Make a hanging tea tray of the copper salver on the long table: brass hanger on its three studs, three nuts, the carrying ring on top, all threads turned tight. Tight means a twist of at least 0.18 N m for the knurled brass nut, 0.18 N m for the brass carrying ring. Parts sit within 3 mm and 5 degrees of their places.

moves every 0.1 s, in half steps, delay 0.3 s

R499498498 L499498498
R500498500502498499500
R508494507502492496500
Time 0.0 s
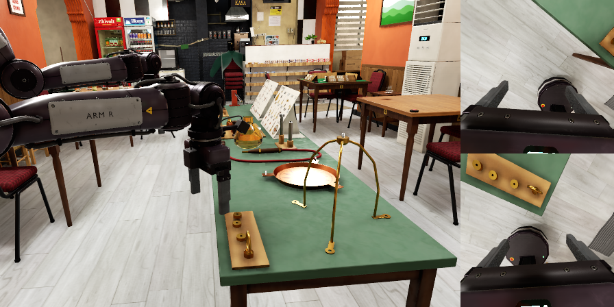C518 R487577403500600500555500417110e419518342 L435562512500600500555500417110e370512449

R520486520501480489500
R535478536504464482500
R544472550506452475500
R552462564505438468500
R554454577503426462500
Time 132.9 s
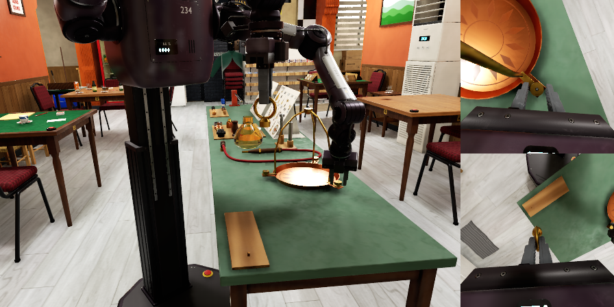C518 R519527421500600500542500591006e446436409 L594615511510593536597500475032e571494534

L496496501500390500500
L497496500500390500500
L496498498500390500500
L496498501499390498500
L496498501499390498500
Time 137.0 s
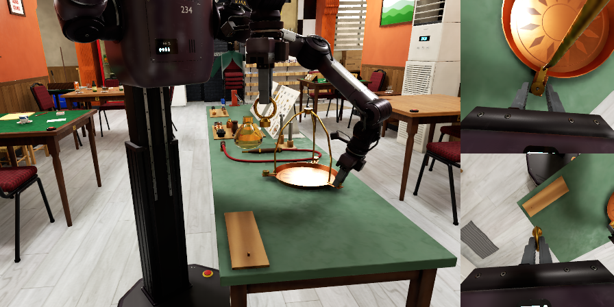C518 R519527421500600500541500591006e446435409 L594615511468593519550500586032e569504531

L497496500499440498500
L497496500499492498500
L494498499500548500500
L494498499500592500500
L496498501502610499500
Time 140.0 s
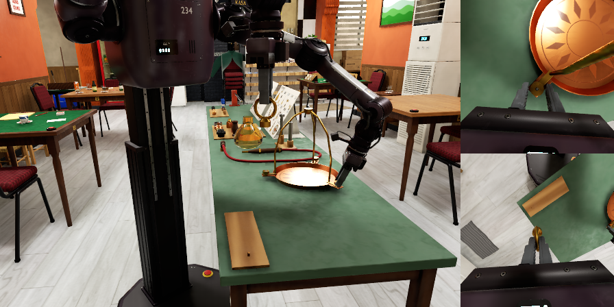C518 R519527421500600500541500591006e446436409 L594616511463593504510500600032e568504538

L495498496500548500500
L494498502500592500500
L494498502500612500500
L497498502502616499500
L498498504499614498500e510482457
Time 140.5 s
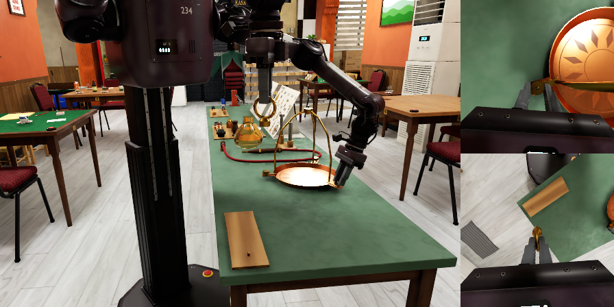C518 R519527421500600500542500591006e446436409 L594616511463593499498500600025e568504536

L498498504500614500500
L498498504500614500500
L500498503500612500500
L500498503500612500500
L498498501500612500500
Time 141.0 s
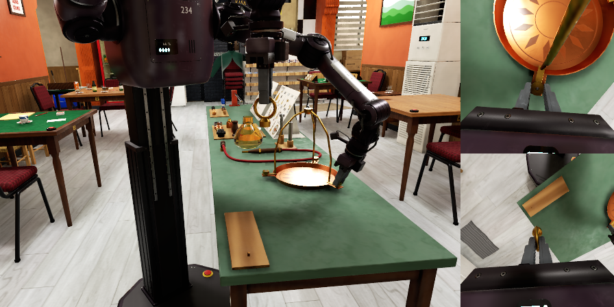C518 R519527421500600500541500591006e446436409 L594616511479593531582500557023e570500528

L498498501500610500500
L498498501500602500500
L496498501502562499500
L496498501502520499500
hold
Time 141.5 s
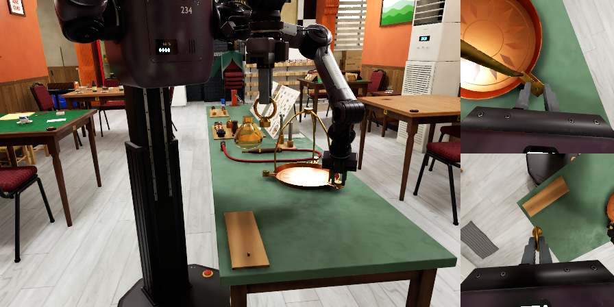C518 R519527421500600500541500591006e447436409 L594616511517593533589500454023e571493534

L496498501501500502500
hold
hold
L497498502500496500510
L497498502500486500509
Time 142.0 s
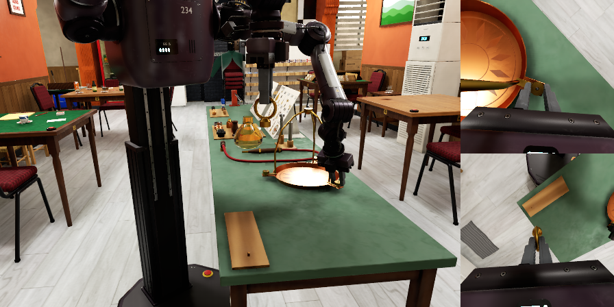C518 R519527421500600500541500591006e446436409 L595616511526593527573500431023e571491538

L497498502500448500500
L497498502498408501500
L496498501498392501500
L496498501500390500500
L494498499500388500500
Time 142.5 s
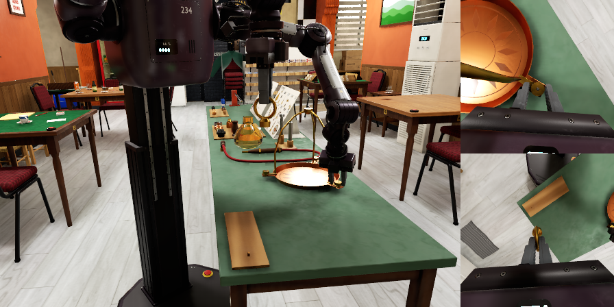C518 R519527421500600500542500591006e446436409 L594616511517593533589500455032e571493535

L494496499500388500500
L496496501500390500500
L497498500500390500500
L496498498500390500500
L494498499500390500500
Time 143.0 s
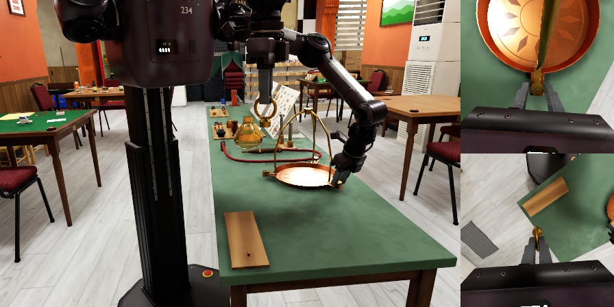C518 R519527421500600500541500591006e446436409 L594616511479593530582500557032e570500529

L496498501500390500500
L498496501500398500468
L498494501500440500500
L496496501499492498500
L493498498499548498500e510502454
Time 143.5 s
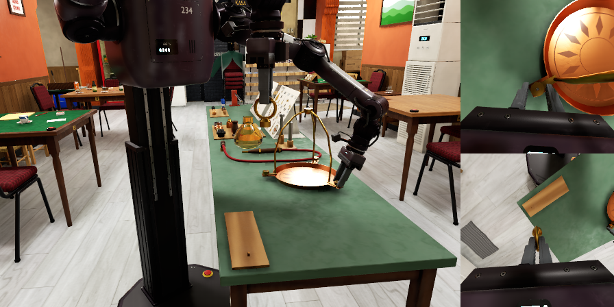C518 R519527421500600500541500591006e446436409 L594616511462593496490500599032e568505538

L493500501502592499500
L496500501502610499500
L497498502500614500500
L497498502500614500500
L497498502500614500500
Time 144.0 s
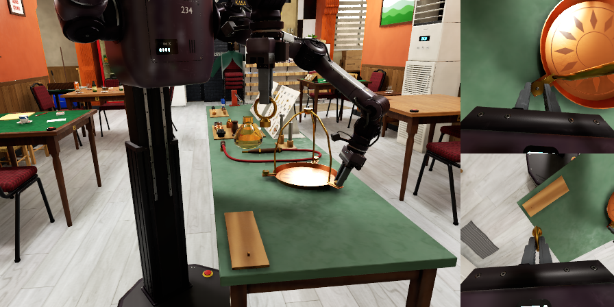C518 R519527420500600500542500591006e446436409 L594616511464593511530500596023e569503533

L497498502500614500500
L500498503500614500500
L500498503500614500500e508472507
L498498501500614500500
L498498501502612499500
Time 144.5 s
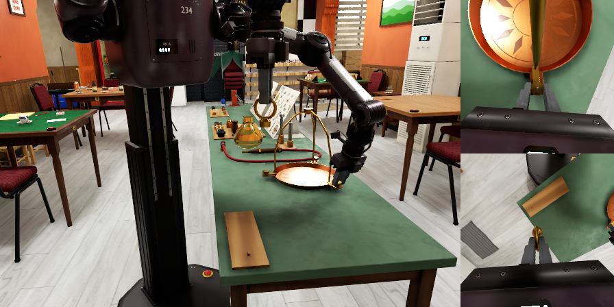C518 R519527421500600500541500591006e446436409 L594616511489593535596500529023e570500529

L498498501502604499510
L498498501500562500509
L498498501500508500500
L498498501500452500500
L497498500500410500500
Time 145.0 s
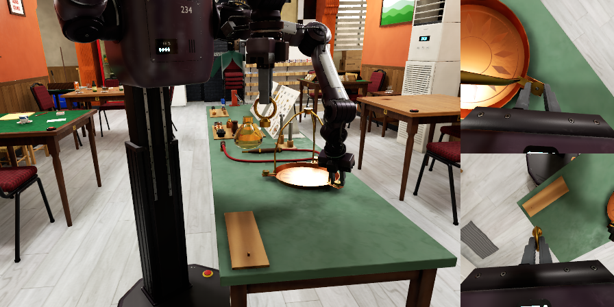C518 R519527421500600500541500591006e447435409 L594616511525593527574499433028e571491538

L496498501501392502500
L496498501501388502500
L494498502500388500500
L494496502500390500500
L496496501500390500500
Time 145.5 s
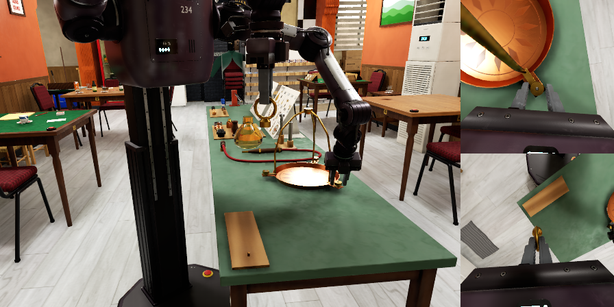C518 R519527420500600500542500591006e447436409 L594616511501593537600500496032e571496532

L496498498500390500500
L494498499500388500500
L496498501500388500500
L496498501500390500500
L497496500500398500468e493492569
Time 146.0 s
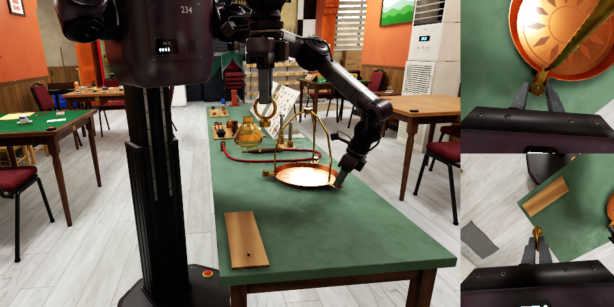C518 R519527421500600500541500591006e446435409 L594616511467593519551500586032e569503529

L497494500500440500500
L497496500500492500500
L494500499500546500500
L494500502500584497500
L496500501500600497500
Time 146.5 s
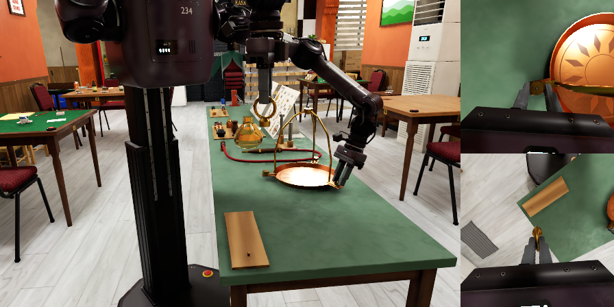C518 R519527421500600500541500591006e446436409 L594616511463592490475500597025e567503543

L497500502500604500500
L498498501500604500500
L498498501500602500500
L498498501500602500500
L498498501500604500500
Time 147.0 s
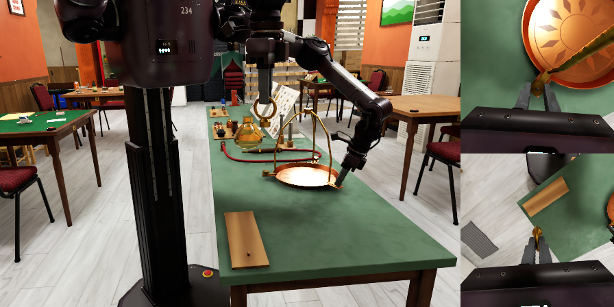C518 R519527421500600500542500591006e446436409 L594616511468593519552500586023e569503531

L498498501500604500500
L498498501500596500500
L497498500500560500500
hold
hold
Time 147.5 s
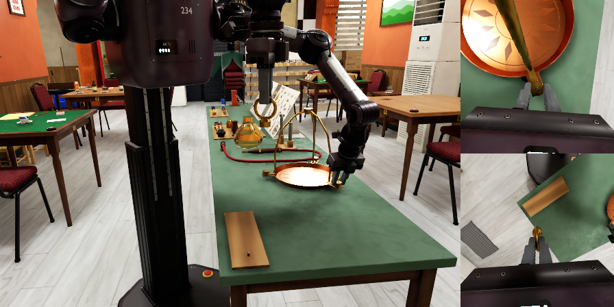C518 R519527421500600500541500591006e446436409 L594616511498593537600500506023e571498530

L497498500500504500500
hold
L498498501500508500500
L498498501500538500500
L500498500500570500500
L500498500500582500500e503478518
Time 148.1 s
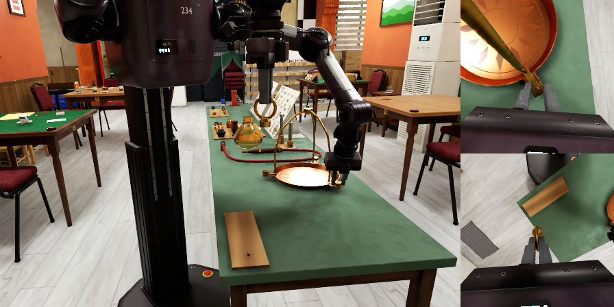C518 R519527421500600500541500591006e446436409 L594616511504593537599500489023e571496531

L498498501500578500500
L497498500501548502500
L497498500501516502500
hold
hold
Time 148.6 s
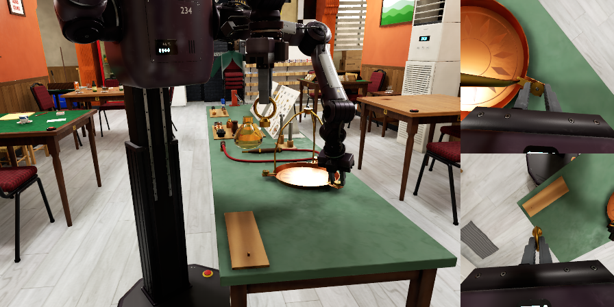C518 R519527421500600500542500591006e446436409 L594616511526593528575499434025e572491536

L497498500500500500510
L497498500500500500509
hold
hold
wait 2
L494486499
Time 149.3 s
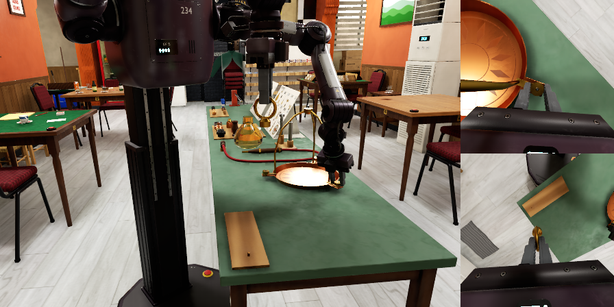C518 R519527421500600500541500591006e446436409 L594616511526593527573500432025e572491537

L487466493
L469462483498492501500
L449472476497476500500
L438484475497458500503
L438494475494442502500
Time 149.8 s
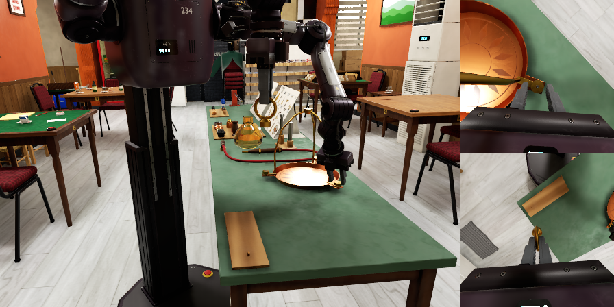C518 R519527421500600500542500591006e446436409 L592611510525593527574500432034e572489539

L438500475494434502500
L432502474493432501500
L431500473493430501503
L435498469493430501500
L447492465491430502500
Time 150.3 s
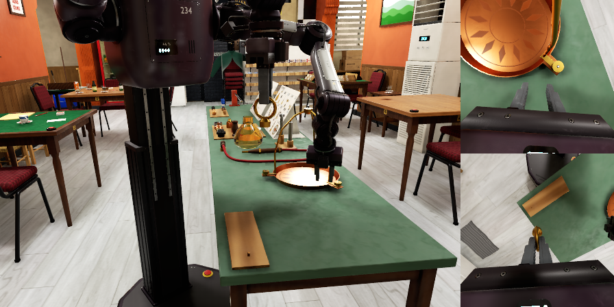C518 R519527421500600500542500591006e446436409 L578609503512594531595498469034e572492534

L459484463491430502500
L473480462494432499500e500498503
L486476465496432495500e502492499
L497472464497430492500
L505470464497430492500
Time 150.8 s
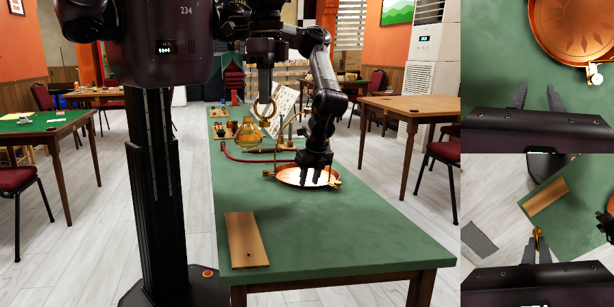C518 R519527421500600500541500591006e446436409 L562608494491596525594500535037e571495534

L512464463498432494500
L519460462498432494500
L526458462497432492500
L529456462497432492500
L529456462497430492500
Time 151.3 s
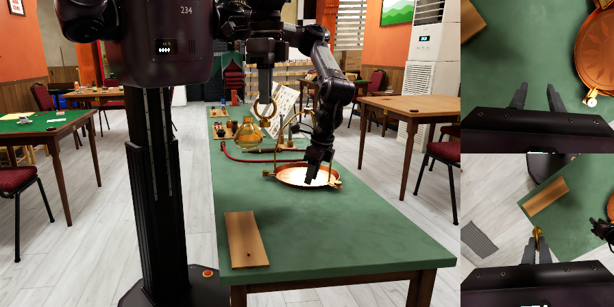C518 R519527421500600500541500591006e447436409 L562600484484598513551497586037e571493537

L527458464498430491500
L527458464499432493500
L527456464499432493500
L528454461502430493500
L526454462505430494500e507488467
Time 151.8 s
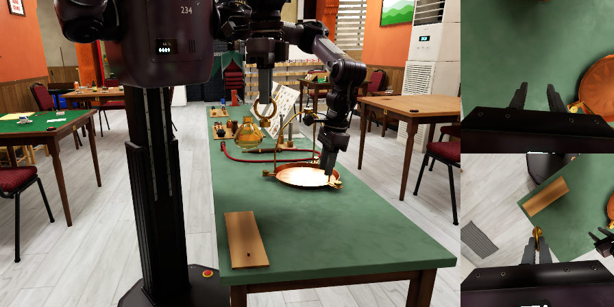C518 R519527421500600500541500591006e447436409 L571588473487599500486498599037e571490540

L525454463506432495500
L523454464506432495500e507480457
L521458468506432495500e508468451
L519460470505434496500e506460452
L516464475505442496500e502464458
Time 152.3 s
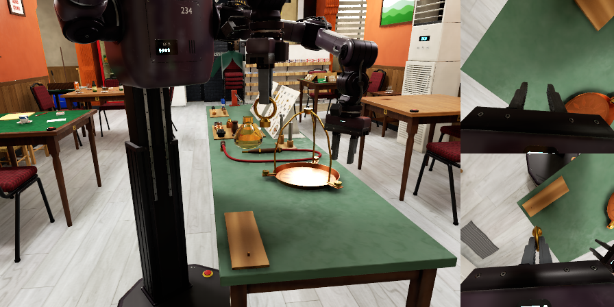C518 R519527421500600500541500591006e446436409 L579576462494600496428498569037e572488535

Re506502501 L511470481505456496500e501472462
L506482488503474498500e501482472
L502492496502490499500
L497498500500498500500
hold
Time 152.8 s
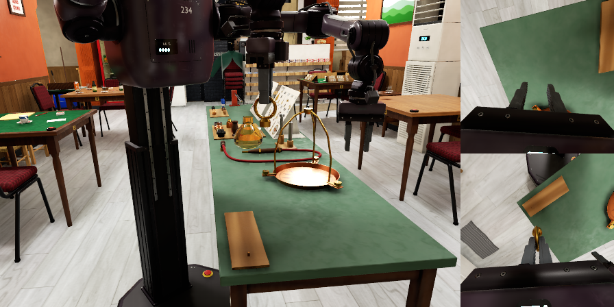C518 R519527421500600500542500591006e447436409 L585566454499600500402499519037e573478525

hold
hold
hold
B499503506
B498508517
B496514529
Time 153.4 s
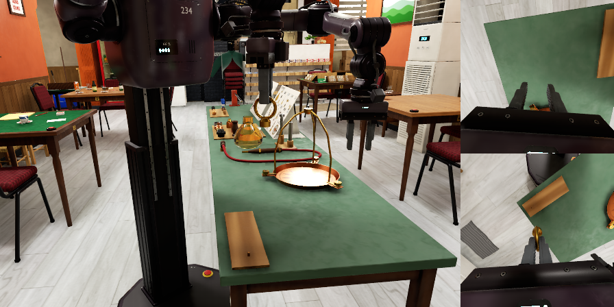C518 R519527421500600500541500591006e446436409 L585566454499600500401499514037e573477524

B494520540
B493525549
B491529558
B490532565
B489534570
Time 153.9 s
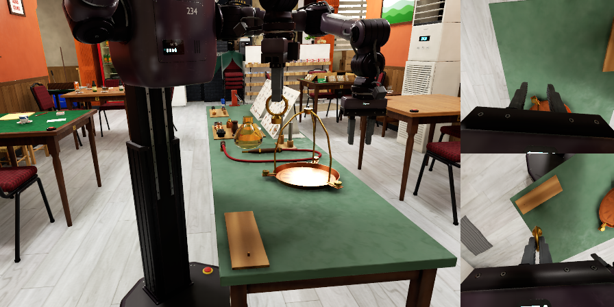C518 R531527434500600500532500595006e464436417 L594565474500600500400500504037e576477547

B488536574
B488537576
L496496501 B488536575
B488535572
B489534569
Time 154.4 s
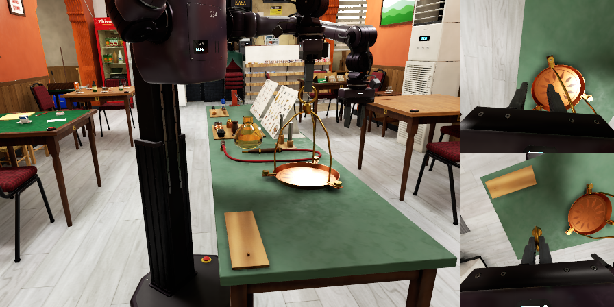C518 R555527473499600500509500600006e491436438 L607566526499600500402499480037e572477588

B491531563
B492526555
B493522546
B495517535
B497512524
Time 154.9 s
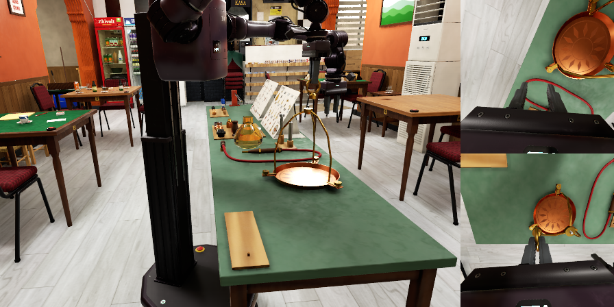C518 R570527522500600500481500598006e518436470 L606565588499600499411499454037e556477638

B498506513
hold
hold
hold
hold
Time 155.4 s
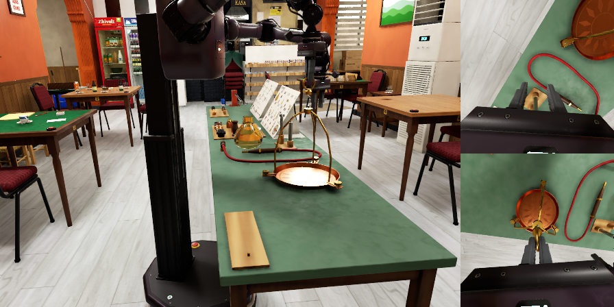C518 R573527545500600500469500595006e527436487 L600565614500600499417499444037e544477657

hold
R498512504
R497528502500498500500 L498498497
R497534500
R497530500502498499500
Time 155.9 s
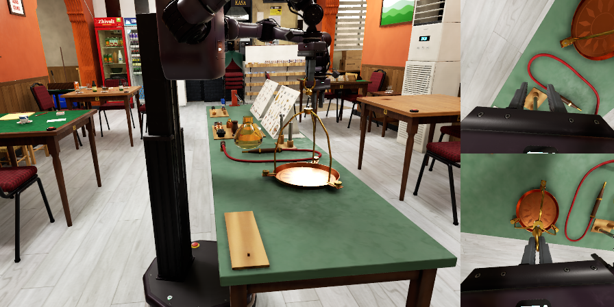C518 R573527544500600500470500595006e527436487 L600565614500600500417499444037e544477657

R497516500
hold
hold
hold
hold
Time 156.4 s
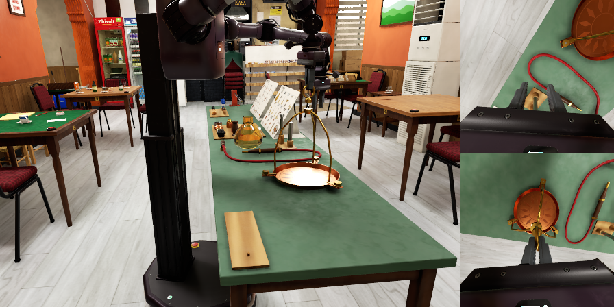C518 R573535545500600500468500595006e530440487 L600566613499600500417499444037e544477657

R498500497
R498504494499500498500
R498506494
R496506498
R497508500
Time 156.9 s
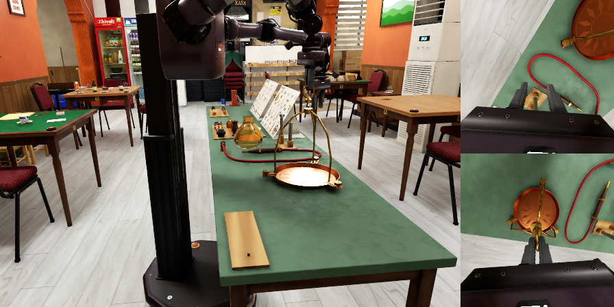C518 R573535545500600500468500595006e530440487 L600565614500600500417499444037e544477657

R497508500
R498508497
R498508497
R496508498
R496508498
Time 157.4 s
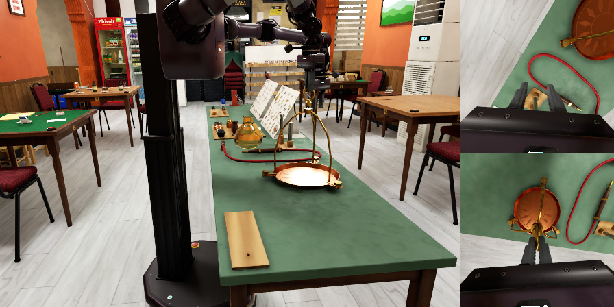C518 R573538545501600500468500595006e531441488 L600565614500600500417499444037e544477657

R496506498
R496498498
hold
hold
hold
hold
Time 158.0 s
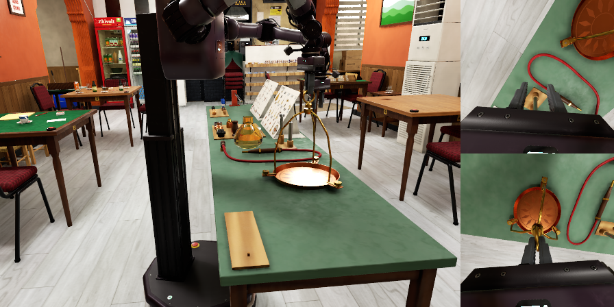C518 R573539545501600500468500595006e531442488 L600565614500600500417499444037e544477657

hold
R496498498500534500500
R496498498501568502500
R494498499501578502500
R494498499500578500500
R494498499500578500500e508518501
R494498499500580500500e502502506
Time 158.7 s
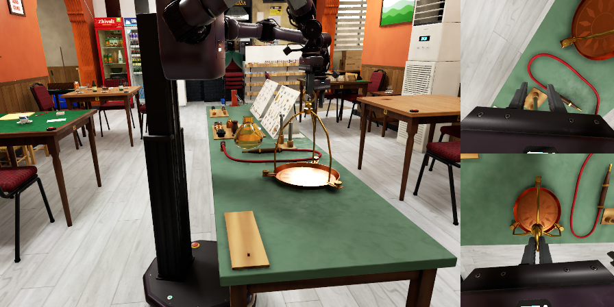C518 R573539545500600500493500600006e532444486 L600565614500600500417499444037e544477657

R494498499500580500500
R494498499500572500540e504506505
R496498498501544502540
R496498498500514500540
R496498498500502500540
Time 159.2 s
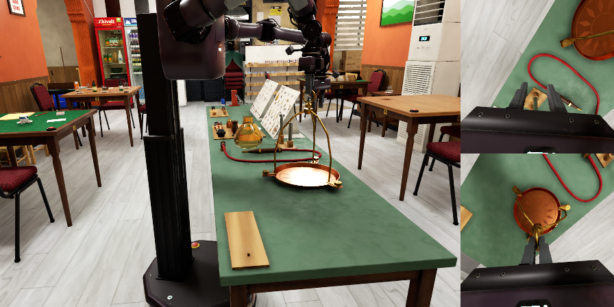C518 R573539545500600500564500576006e533447485 L600565614500600500417499444037e544477657

R496498498500500500540
R496498498500500500540
R499500498500500500526
R499500498
R496500501
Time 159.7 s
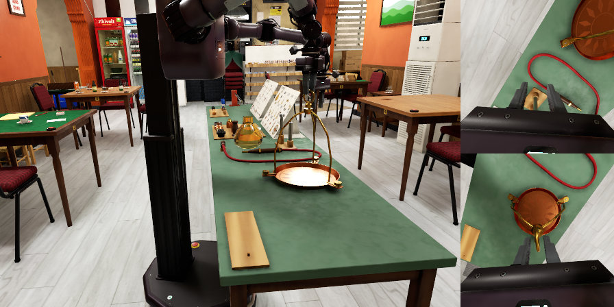C518 R573539545500600500578500562032e533448485 L600565614500600500417499444037e544477657

R495504516
R497508532
R503508536
R510506533500498500500
R515504529500488500500e503500543
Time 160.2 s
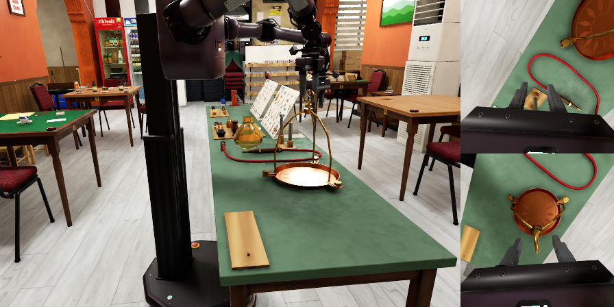C518 R573540548500600500578500562058e535449489 L600565613500600500417499444037e544477657

R517500525500476500500
R523498517502472499500
R527498509502472499500
R528498496502472499500
R522498483502472499500
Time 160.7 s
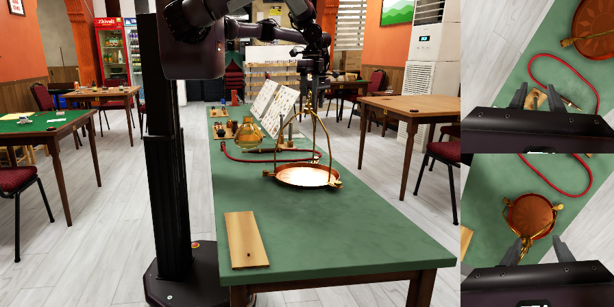C518 R576542556499600499572501569058e535449498 L600565613500600500417499444037e544477657

R512498473502472499500
R501498466502470499500
R487498464500470500500
R477498467499472498500
R466498473499472498500
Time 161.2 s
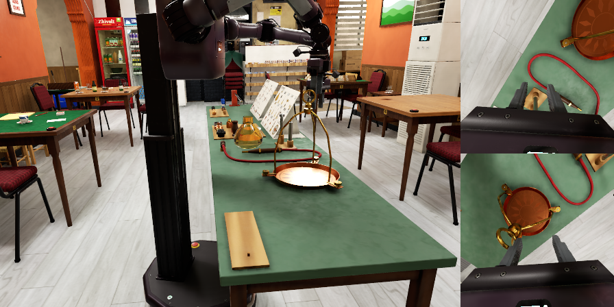C518 R583542555499600500551500586057e535448500 L600566614499600500417499444037e544477657

R457498480500472500500
R453498491500472500500
R452498504500472500500
R455498517500474503500
R462498527498474501500
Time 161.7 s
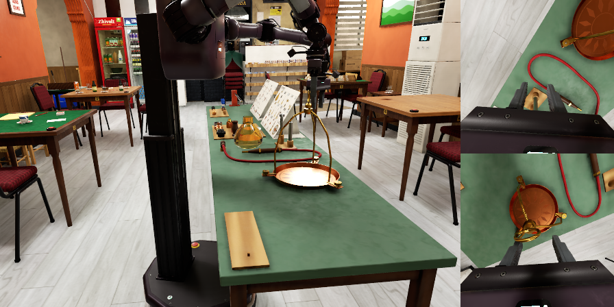C518 R577542548500600500525500597057e533444492 L600566614499600500417499444037e544477657

R476500534500472500500e498492530
R487500535501472502500
R499498531501472502500
R511498527502472499500
R519498518502472499500
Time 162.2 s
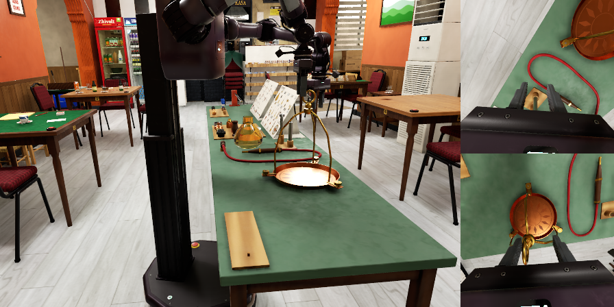C518 R567542553500600499499501600058e531441494 L600565613500600500417499444037e544477657

R522498506502472499500
R525498493502472499500
R524498482500472500500
R515498471500472500500
R507500464502472499500
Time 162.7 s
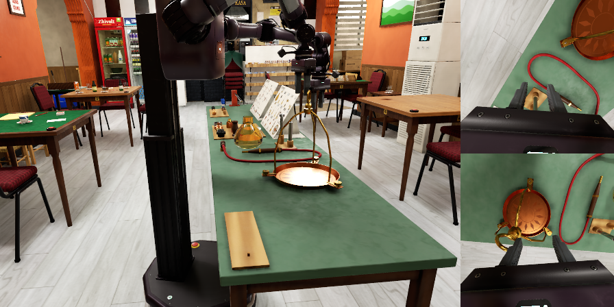C518 R570542559500600500472500596058e531440501 L600565614500600500417499444037e544477657

R497498457502474499500
R486498455500474500500
R474498460499472498500
R464500467499472498500
R457500478500472500500
